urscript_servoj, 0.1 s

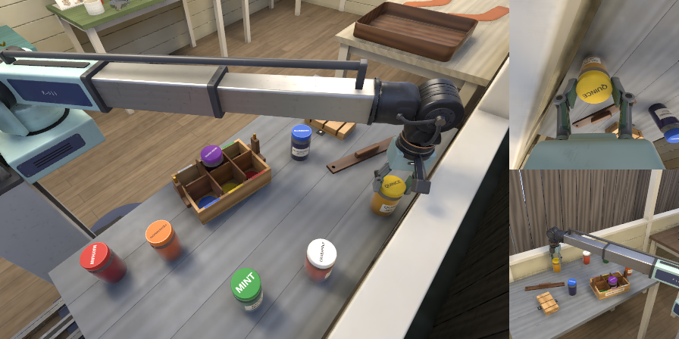R joints 64 93 266 266 0 -93 83, 492 -887 93, 0 0 -100, -55 84 0, 55. Torso joints 600. Base. Camera 10 -925 621, 46 46 -76, 66 -75 -6
servoj([1.1084, 1.6213, 0.266, 0.266, -0.0028, -1.6251, 1.4534])
rq_move(108)
set_torso([0.600])
set_base([0.000, 0.000, 0.0000])

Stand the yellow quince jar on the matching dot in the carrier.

servoj([1.1086, 1.6606, 0.265, 0.265, -0.0027, -1.6635, 1.4531])
rq_move(134)
set_base([0.000, 0.000, 0.0001])
